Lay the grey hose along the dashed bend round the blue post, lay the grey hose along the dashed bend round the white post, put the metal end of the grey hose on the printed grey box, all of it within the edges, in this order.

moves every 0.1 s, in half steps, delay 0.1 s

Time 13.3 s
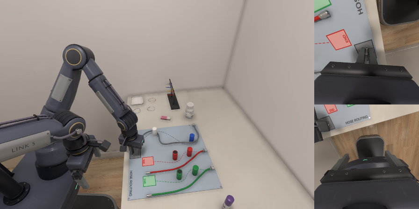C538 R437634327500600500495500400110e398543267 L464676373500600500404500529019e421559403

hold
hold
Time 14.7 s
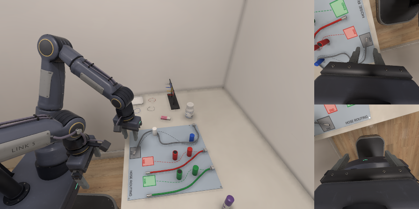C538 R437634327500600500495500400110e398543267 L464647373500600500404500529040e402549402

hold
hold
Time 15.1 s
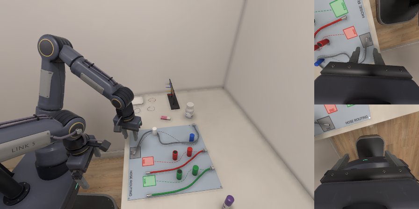C538 R437634327500600500495500400110e398543267 L464647373500600500404500529040e402549402

hold
hold
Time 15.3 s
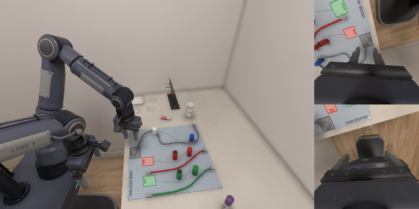C538 R437634327500600500495500400110e398543267 L464647373500600500404500529040e402549402

done
